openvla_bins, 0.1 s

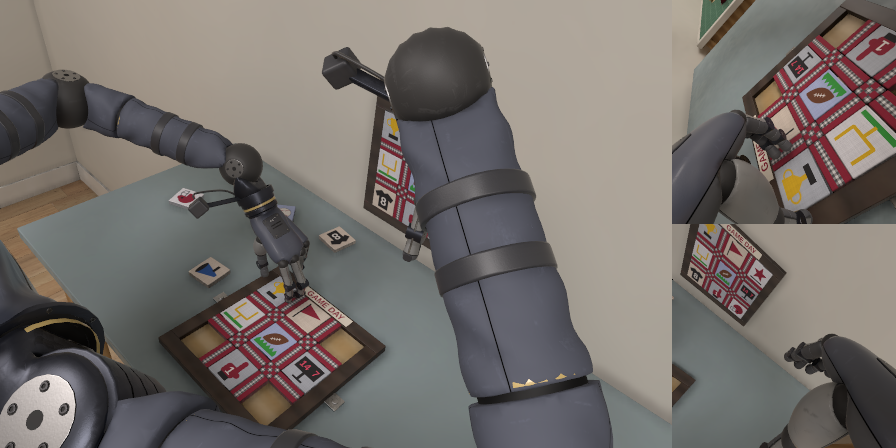R 113 -1 566, -7 78 62, 64 -44 63, 96, tips 15 -12 123, 21 106 124, 4 106 125, -13 107 122, -28 104 102. L -103 106 954, -3 76 65, -70 -48 53, 62, tips 15 -6 124, 24 -83 126, 6 -83 126, -10 -41 61, -22 -40 56. Camera 721, 7 -78 -62

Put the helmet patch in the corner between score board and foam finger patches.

128 128 128 128 128 128 255 128 128 128 128 128 128 128 128 128 128 128 128 128 128 128 128 126 127 128 128 128 193 128 128 128 128 128 128 128 128 128 128 128 128 128 128 128
